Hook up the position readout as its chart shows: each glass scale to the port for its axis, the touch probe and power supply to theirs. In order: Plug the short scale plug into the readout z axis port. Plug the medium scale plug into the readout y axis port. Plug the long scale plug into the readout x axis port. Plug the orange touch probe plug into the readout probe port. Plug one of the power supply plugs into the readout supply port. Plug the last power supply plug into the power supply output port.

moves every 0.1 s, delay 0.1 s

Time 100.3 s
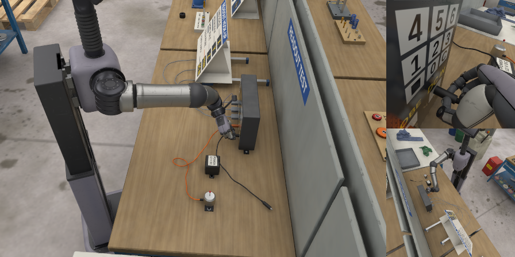C545 R545773508557582496492500400002t515529590i515548592m506538552r492536546e500692481

Rt500494501i499507499m500499509r500498508
Rt500492502i499508499r500498508
R500499501t500492503i499508500m500499504r500499507
Rt500497500i499504500m500500502r500500505
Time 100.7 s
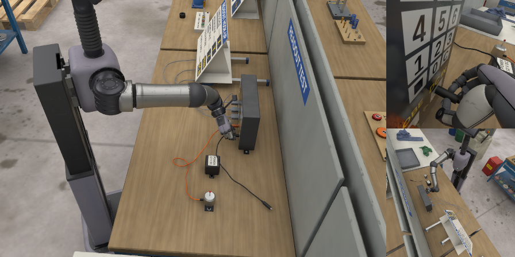C545 R546773509557582496493500400008t514525590i515554591m506537560r492534553e500692481

Ri500501500m500500502
R500499500i500499500
R498496500m499500502e501500496
R496492500m499500502r499500500
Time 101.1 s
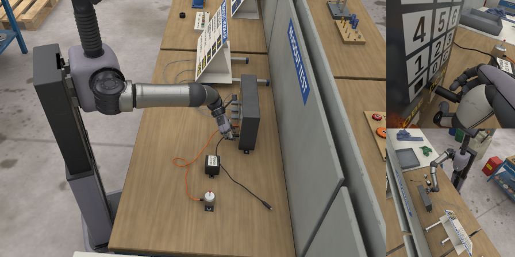C545 R546773509557582496493500400012t514522590i514557591m506536562r492534557e500692481

R488484501
R481475501m500501500r500500498
R474469495m500500499
R473466485500501500500t500499500i500501500
